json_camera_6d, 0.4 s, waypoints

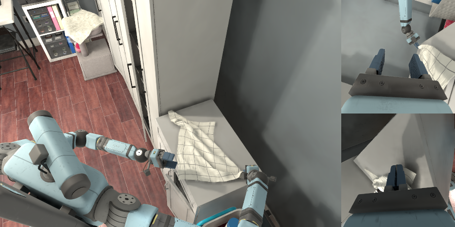R 406 310 1333, -2 2 100, 4 100 -2, 2. L 10 235 1240, 92 11 -37, 20 68 70, 60. Camera 2162, -1 -61 -79
{"right": {"position": [0.406, 0.310, 1.333], "rotation": [0.999, -0.043, 0.022, 0.043, 0.999, -0.021], "gripper": 0.002}, "left": {"position": [0.010, 0.235, 1.240], "rotation": [-0.330, 0.720, -0.610, 0.198, 0.685, 0.701], "gripper": 0.060}}

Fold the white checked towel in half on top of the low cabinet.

{"right": {"position": [0.406, 0.311, 1.333], "rotation": [0.999, -0.045, 0.017, 0.045, 0.999, -0.018], "gripper": 0.000}, "left": {"position": [0.016, 0.267, 1.282], "rotation": [-0.103, 0.732, -0.674, 0.027, 0.679, 0.733], "gripper": 0.060}}
